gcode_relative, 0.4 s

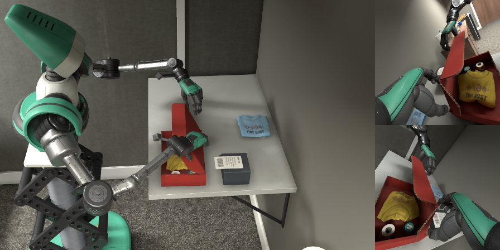R 537 -115 186, 17 27 -95, 53 79 32, 64, tips 15 10 124, 21 90 126, 3 89 125, -12 88 122, -27 86 110. L 556 157 189, 15 -30 -94, -43 84 -34, 66, tips 15 -7 125, 24 -87 126, 6 -88 126, -10 -40 66, -21 -39 60. Base. Camera 376 -1496 1381, 8 79 -61, 100 -10 0

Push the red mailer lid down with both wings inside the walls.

T1 G91 G1 X-4.7 Y3.1 Z-2.5 A0.0 B0.0 C0.0 S66.0
T1 M100 (thumb) -0.2 -4.5 0.1
T1 M100 (index) 0.0 -3.2 0.0
T1 M100 (middle) -0.2 -1.1 0.1
T2 G91 G1 X-5.1 Y-3.5 Z-2.9 A0.0 B0.0 C0.0 S65.9
